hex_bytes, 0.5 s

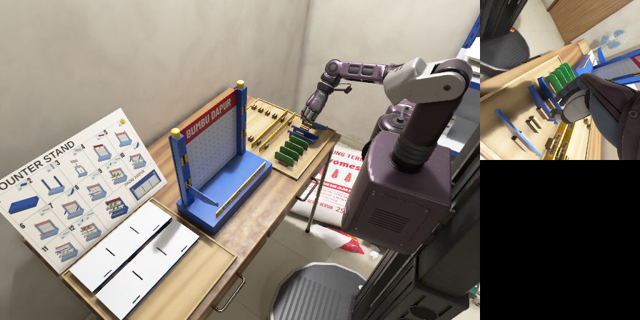R 281 777 977, -21 97 14, -47 3 -88, 14, tips 12 26 105, 17 53 105, 3 53 105, -11 53 102, -23 55 92. Base. Camera 873, 0 72 70, 100 0 0

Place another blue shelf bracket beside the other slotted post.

8CB5BC88F800800800D14800800800800800800800800800800800800800800800800800800
